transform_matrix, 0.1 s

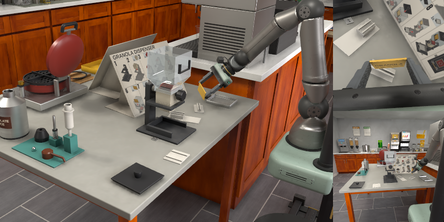R 523 12 121, 63 35 -69, 76 -48 44, 69. Base. Camera -173 1479 709, 48 -78 -41, -84 -54 4
matrix: 0.183 0.755 0.629 0.523 0.803 -0.485 0.348 0.012 0.568 0.441 -0.695 0.121; gripper: 0.069
base: 0.000 0.000 0.000

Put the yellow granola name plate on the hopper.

matrix: -0.061 0.769 0.636 0.511 0.926 -0.194 0.324 0.024 0.373 0.609 -0.700 0.143; gripper: 0.059
